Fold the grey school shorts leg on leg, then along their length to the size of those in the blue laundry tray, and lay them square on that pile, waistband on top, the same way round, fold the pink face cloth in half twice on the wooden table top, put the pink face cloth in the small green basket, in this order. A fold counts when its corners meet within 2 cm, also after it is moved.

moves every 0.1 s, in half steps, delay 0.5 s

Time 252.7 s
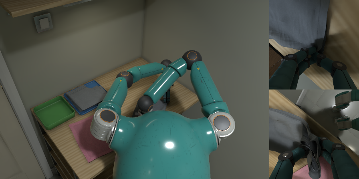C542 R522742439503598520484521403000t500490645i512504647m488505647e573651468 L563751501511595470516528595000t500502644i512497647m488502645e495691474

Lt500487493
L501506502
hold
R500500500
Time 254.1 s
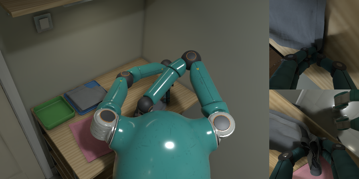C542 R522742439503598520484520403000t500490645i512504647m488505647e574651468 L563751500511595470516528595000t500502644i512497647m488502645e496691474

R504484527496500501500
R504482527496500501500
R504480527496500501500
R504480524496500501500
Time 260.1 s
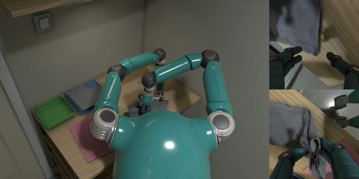C542 R525729457501600507484507402000t500490645i512504647m488505647e595651471 L549734507513596475515523596056t500537645i512464647m488464647e482681477

L436486498504500499500
L435488494504500499500
L435488491506498498500
L436490488506498498500
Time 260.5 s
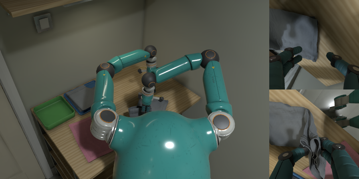C542 R525729457501600507484507402000t500490645i512504647m488505647e595651471 L536730509515597479516518597056t500537645i512464647m488464647e468679476

L436492486505500497500
L440494483505500497500
L440494481504500499500
L442494477504500499500
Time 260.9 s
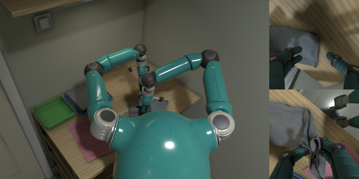C542 R525729457501600507484507402000t500490645i512504647m488505647e595651471 L524728508516597483516514598056t500537645i512464647m488464647e457678474

L444496476506500498500
L447498476
L447498476504500499500
L451498475504498499500
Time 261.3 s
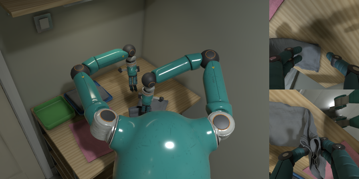C542 R525729457501600507484507402000t500490645i512504647m488505647e595651471 L508726505518598488515509598056t500537645i512464647m488464647e438676466

L454498476503498498500
L457498476503500498500
L462498480504500499500
L478500489
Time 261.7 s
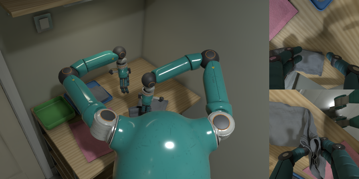C542 R525729457501600507484507402000t500490645i512504647m488505647e595651471 L496725499519598492515505599056t500537645i512464647m488464647e426675457

hold
hold
hold
hold
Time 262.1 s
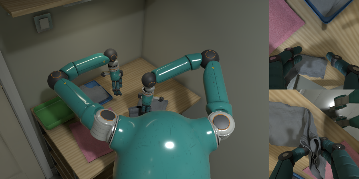C542 R525729457501600507484507402000t500490645i512504647m488505647e595651471 L487725494520598496514501599056t500537645i512464647m488464647e417674449

hold
hold
R501504497 L508502504498500501500t500496500i500504500m500504500
R498506494502500499500 L517506507497502502500t500488500i500512500m500512500
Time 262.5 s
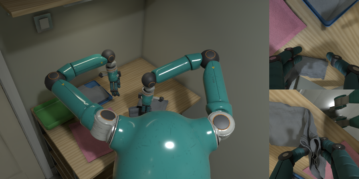C542 R525729457501600507484507402000t500490645i512504647m488505647e595651471 L486725494520598496514501599056t500537645i512464647m488464647e417674448

R499508491 L525510512495502503500t500488500i500512500m500512500
R499510491502500499500 L529512514495500503500t500498500i500502500m500502500e532500532
R499510491503500501500 L532512514495500506500t500492498i500506498m500506499
R498510490504500499500 L535512515495500506500t500498500i500502500m500502500
R498512487 L537516515495500506500t500491498i500508499m500507499
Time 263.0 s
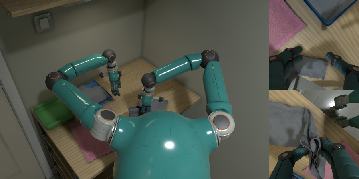C542 R525730457501600507484507402000t500490645i512504647m488505647e595651471 L487725495520598495514502599053t500536646i512466647m488466647e417674449

R496512488504500499500 L540516519495502506500t500500501i500501501m500501501
R496514488 L541514520493502507500t500496499i500503499m500504499
R498514487504500499500 L544514521493500507500t500502501i500498500m500499500
R500512486504500499500 L545516520493500507500
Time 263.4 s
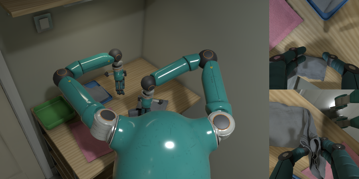C542 R524732455502600510484510402000t500490645i512504647m488505647e592651471 L495728498515598490515507599032t500524645i512476646m488476646e426675457

R497512485504500499500 L548516520493500507500
R497512485 L548516520493502507500
R497512485504500499500 L548518520495502506500
R500512486 L544518518495500506500
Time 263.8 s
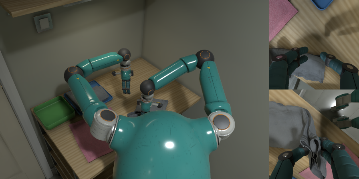C542 R524735452502599513484513402000t500490645i512504647m488505647e588652471 L503732502510598485515513598026t500522645i512479646m488479646e437677466

R498510487504500499500 L540520516495500506500
R497510485 L534524513495500506500
R498510487502500499500 L528526509495502506500
R499508488503500501500 L522528504495502506500
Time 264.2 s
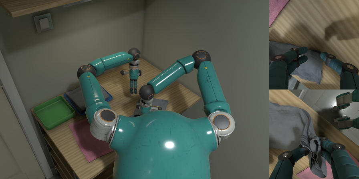C542 R523738449503599516484516403000t500490645i512504647m488505647e584652470 L514735506504598479515520597029t500524645i512477646m488477646e452680472

R499508488504500499500 L516530501493500505500
R498506490 L510528498495500503500
R497504492 L508524497498500504500
R499502496 L504514499
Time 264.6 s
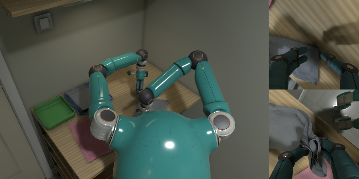C542 R523740446503598518484518403000t500490645i512504647m488505647e580653470 L522740509500597475515525596029t500524645i512477646m488477646e464683475

L503506501500500500500
hold
hold
L499502498
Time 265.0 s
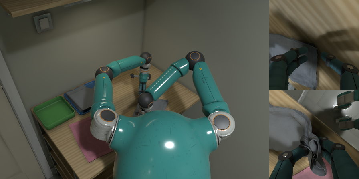C542 R523742444504598520484520403000t500490645i512504647m488505647e577653469 L524746509496596471514529595029t500524645i512477646m488477646e470686476

L497506499
L498508501
L500510500
L500510500
L499508498
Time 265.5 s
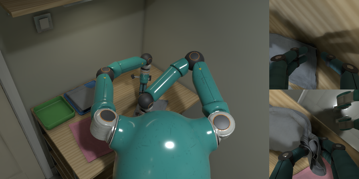C542 R523742443504598520484520403000t500490645i512504647m488505647e577653469 L525747509496596471514529595029t500524645i512477646m488477646e470686476

hold
hold
hold
L501500497t500495500i500504500m500504500
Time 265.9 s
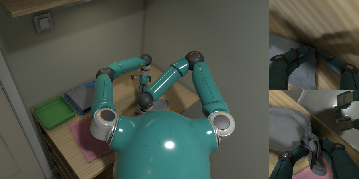C542 R523742443504598520484520403000t500490645i512504647m488505647e577653470 L524749509496596471514529595029t500524645i512477646m488477646e470687476

L498502494
L499502491t500495500
L499500491t500495500i500504500m500504500
L500500493t500495500i500504500m500504500
L498500494t500495500
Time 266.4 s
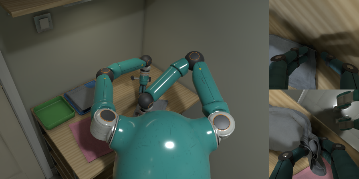C542 R523742443504598520484520403000t500490645i512504647m488505647e577653469 L524750509496596471514529595029t500523645i512477646m488477646e470688476

L498500494t500495500i500504500m500504500
L499500496t500495500i500504500m500504500
L499502496t500495500i500504500m500504500
L499500496t500495500i500504500m500504500
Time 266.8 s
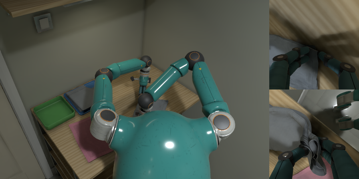C542 R523742443504598520484520403000t500490645i512504647m488505647e577653469 L524750507496596471514529595018t500517645i512482646m488482646e468688476

Lt500495500i500504500m500504500
Lt500495500i500504500m500504500
Lt500495500i500504500m500504500
Lt500495500i500504500m500504500
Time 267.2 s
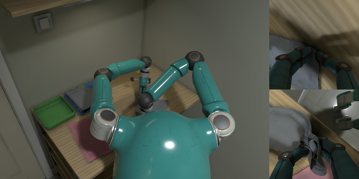C542 R523742443504598520484520403000t500490645i512504647m488505647e577653469 L524750506496596471514529595009t500512645i512486646m488486646e467688476

Li500505500m500504500
Li500505500m500505500
Lt500498499i500506500m500506500
Li500507499m500507499
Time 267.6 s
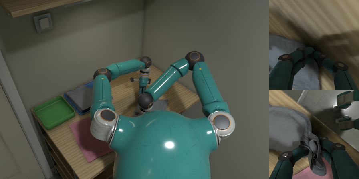C542 R523742443504598520484520403000t500490645i512504647m488505647e577653469 L524750505496596471514529595000t500505646i512490646m488491646e467688476

Lt500495498i500504498m500503498
Lt500488495i500508496m500507496
Lt500482491i500512494m500511494
L499498498t500480489i500515493m500515493
L499494498
L500490500
L500488500
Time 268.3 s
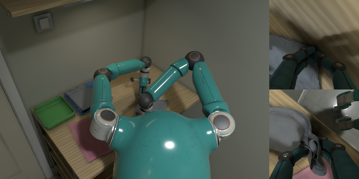C542 R523742443504598520484520403000t500490645i512504647m488505647e577653470 L524750505496596471514529595000t500505647i512493648m488494647e467688476

L499486498
L498486497
L494486495
L493486493
L493494493
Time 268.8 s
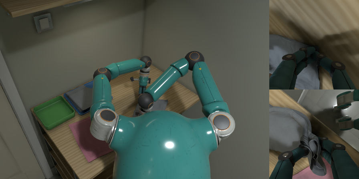C542 R523742443504598520484520403000t500490645i512504647m488505647e577653470 L524748505496596471514529595000t500503646i512494647m488495647e467687476

L494504495
L495512496
L496516498m500513494
L499516498
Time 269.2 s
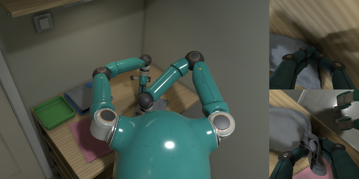C542 R523742443504598520484520403000t500490645i512504647m488505647e577653469 L523746504496596471514529595000t500503646i512494647m488495647e465686476

L500514500
L500510500
L500508500
hold
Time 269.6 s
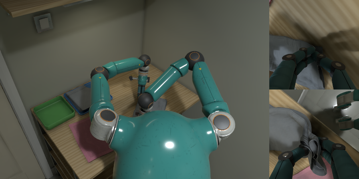C542 R523742443504598520484520403000t500490645i512504647m488505647e577653469 L521746503496596471514529595000t500503646i512494647m488495647e463686475

hold
hold
L503500501
L506498501
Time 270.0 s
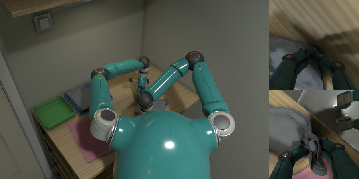C542 R523742443504598520484520403000t500490645i512504647m488505647e577653469 L521749503496596471514529595000t500503646i512494647m488495647e463687475

L507498500
L507502500
L506504501
L503504501
hold
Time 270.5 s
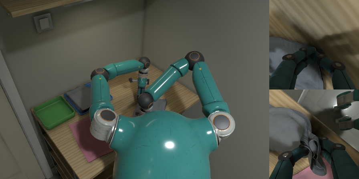C542 R523742443504598520484520403000t500490645i512504647m488505647e577653469 L522750503496596471514529595000t500503646i512494647m488495647e464687475

hold
hold
L500502500
L500504500
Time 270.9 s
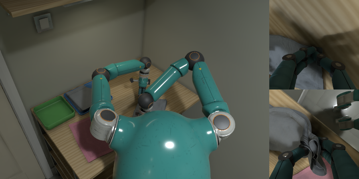C542 R523742443504598520484520403000t500490645i512504647m488505647e577653470 L523750503496596471514529595000t500503646i512494647m488495647e465688476

L500506500
L500506500
L500508500
L500508500
L500508500
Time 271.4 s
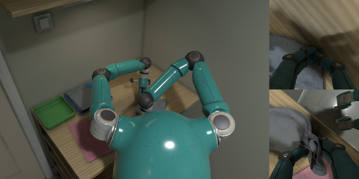C542 R523742443504598520484520403000t500490645i512504647m488505647e577653470 L523750503496596471514529595000t500503646i512494647m488495647e465688476

L500500500
hold
hold
hold
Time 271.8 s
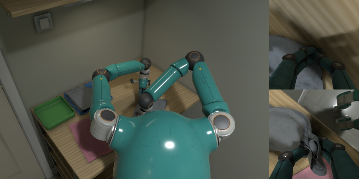C542 R523742443504598520484520403000t500490645i512504647m488505647e577653470 L523751503496596471514529595000t500503646i512494647m488495647e465689476

hold
hold
hold
L500504500
hold
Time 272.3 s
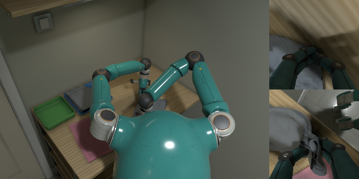C542 R523742443504598520484520403000t500490645i512504647m488505647e577653470 L523751503496596471514529595000t500503646i512494647m488496646e465689476

L500506500
hold
L500506500
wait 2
R499500498
R499500496 L499508498
R500500493
R499498491
R499498491
R499500491
R499500491
R499500491
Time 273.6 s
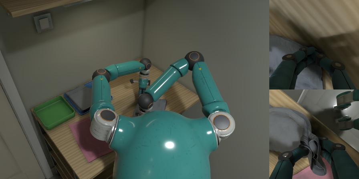C542 R523742443504598520484520403000t500490645i512504647m488505647e577653469 L523752503496596471514529595000t500502645i512494647m488495647e465689475

R499498491
R497498492
R497500492
R499500491
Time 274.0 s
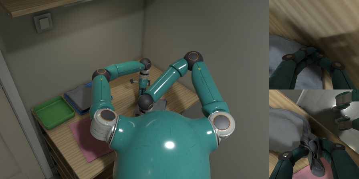C542 R522742441504598520484520403000t500490645i512504647m488505647e575653469 L523752503496596471514529595000t500502645i512494647m488495647e465689475

R499498491
R499498491
R499500491
R499500491
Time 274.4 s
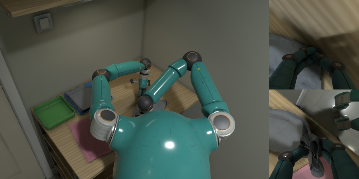C542 R522742439504598520484520403000t500490645i512504647m488505647e574653468 L523752503496596471514529595000t500502645i512494647m488495647e465689475

R499500491
R499500496
hold
hold
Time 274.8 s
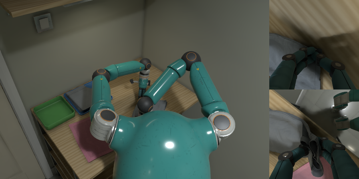C542 R522741437504598520484520403000t500490645i512504647m488505647e572653468 L523752503496596471514529595000t500502645i512494647m488495647e465689475

hold
hold
R500500507
R502500513497500499500
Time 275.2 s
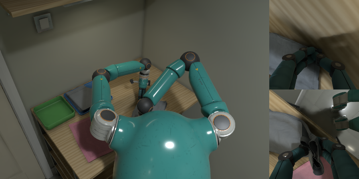C542 R522741435504598520484520403000t500490645i512504647m488505647e571653468 L523752503496596471514529595000t500502645i512494647m488495647e465689475

R504500519496500501500
R503500522
R502496523497500502500
R502492523496500501500
R503488525496500501500
R503486525496500501500
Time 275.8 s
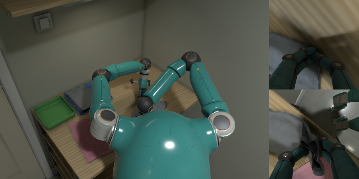C542 R522741438503598518484518403000t500490645i512504647m488505647e574654469 L523752503496596471514529595000t500502645i512494647m488495647e465689475

R503482525496500501500
R503480522496500501500
R503480522496500501500
R502480520496500501500
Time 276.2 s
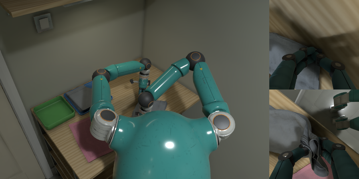C542 R523740443503599515484515402000t500490645i512504647m488505647e580654470 L523752503496596471514529595000t500502645i512494647m488495647e465689475

R502480520496500501500e520490498
R502482520496500501500
R501484516
R503484515497500499500
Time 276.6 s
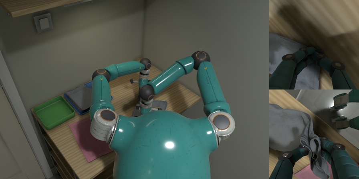C542 R523736448502599512484512402000t500490645i512504647m488505647e586653471 L523752503496596471514529595000t500502645i512494647m488495647e465689475

R502486513496502501500
R501490512
R502494506
hold
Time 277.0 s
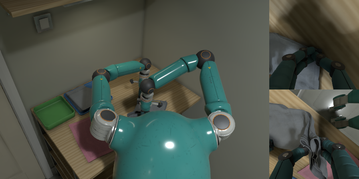C542 R524732452502600509484509402000t500490645i512504647m488505647e590652471 L523752503496596471514529595000t500502645i512494647m488495647e465689475

hold
R498500501
L500500500
L500498500
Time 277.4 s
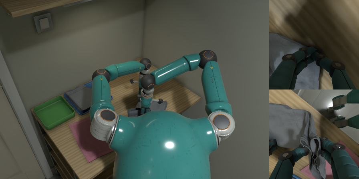C542 R524729454501600507483507402000t500490645i512504647m488505647e593652471 L523752503496596471514529595000t500502645i512494647m488495647e465689475

L500498500
L500494500
L500490500
L500492500
hold
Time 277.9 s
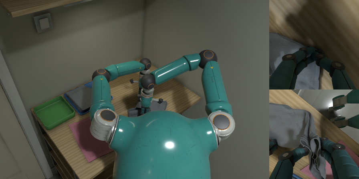C542 R524729454501600507484507402000t500490645i512504647m488505647e592652471 L523751503496596471514529595000t500502645i512494647m488495647e465689476

hold
Lt500484491
L499498503t500494495i500505496m500504496
L501496504t500516500i500487499m500485500
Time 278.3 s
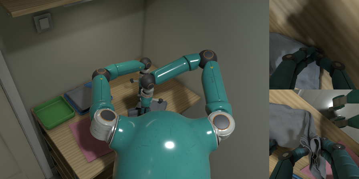C542 R524729454501600507484507402000t500490645i512504647m488505647e592652471 L523750503496596471514529595000t500502645i512494647m488495647e465688476

L501496504t500529501i500474500m500471500
L501496504t500534501i500475501m500472501
L501494504i500479500m500479500
L501490502t500511499
L501488502m500496500
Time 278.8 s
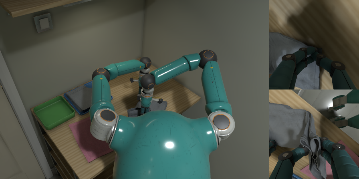C542 R524729454501600507484507402000t500490645i512504647m488505647e592652471 L523749504496596471514529595000t500504644i512493646m488493646e465688476

L501486504i500498500m500499500
L501482504
L501476504
L498470504
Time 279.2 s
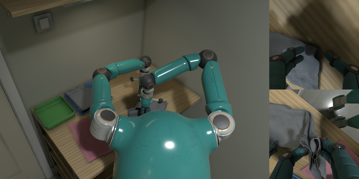C542 R524729454501600507484507402000t500490645i512504647m488505647e592652471 L523748504496596471514529595052t500536646i512468647m488466647e466687476

L487474502503500498500
L474480501504500495500
L467482498505500494500
L463480496507498493500
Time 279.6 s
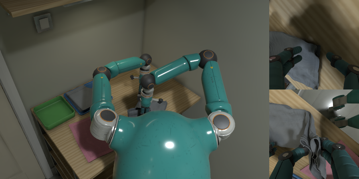C542 R524729454501600507484507402000t500490645i512504647m488505647e592652471 L523744505496596471514529595056t500537645i512464647m488464647e466685476

L461478496507498493500
L459480494507500493500
L459480490507500493500
L458480488507498493500
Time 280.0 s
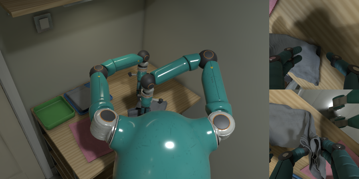C542 R524729454501600507484507402000t500490645i512504647m488505647e592652471 L519739505499597474515526595056t500537645i512464647m488464647e460682475

L455482485509498492500
L456484482509500492500
L456484479507500493500
L458486478507498493500
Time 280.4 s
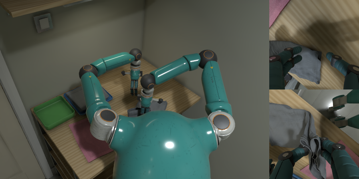C542 R524729454501600507484507402000t500490645i512504647m488505647e592652471 L510734504505598480515519597056t500537645i512464647m488464647e447679470

L458488475507498493500
L458488475507500493500
L461490476507500493500
L464490476507500493500
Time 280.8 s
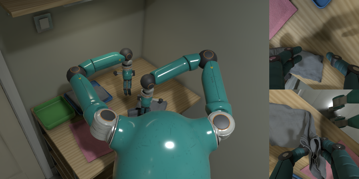C542 R524729454501600507484507402000t500490645i512504647m488505647e592652471 L500730500511598486515512598056t500537645i512464647m488464647e434678463

L468492478505500494500
L470494482505498497500
L483496490503498498500
hold
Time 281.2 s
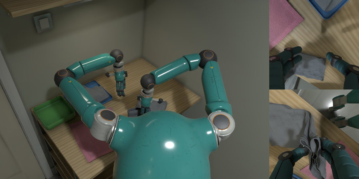C542 R524729454501600507484507402000t500490645i512504647m488505647e592652471 L491728495517598493515505599056t500537645i512464647m488464647e422676454

hold
L500500500
hold
R503494505
